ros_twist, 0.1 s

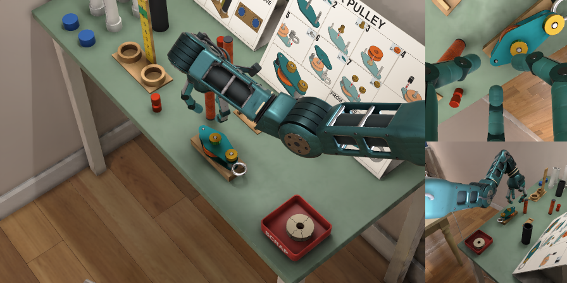R 629 51 125, 0 0 -100, -24 97 0, 41, tips 0 -29 152, 25 14 153, -25 14 152. Base. Camera -105 724 1316, 45 -41 -80, -70 -71 -3

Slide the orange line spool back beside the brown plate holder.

twist: {linear: {x: 0.083, y: -0.064, z: 0.022}, angular: {x: -0.01, y: -0.02, z: 0.68}}
gripper: {position: 0.042}
thumb: {thumb_x: 0.000, thumb_y: 0.000, thumb_z: 0.000}
index: {index_x: 0.000, index_y: 0.000, index_z: 0.000}
middle: {middle_x: 0.000, middle_y: 0.000, middle_z: 0.000}
cmd_vel: {linear: {x: 0.000, y: 0.000}, angular: {z: 0.00}}
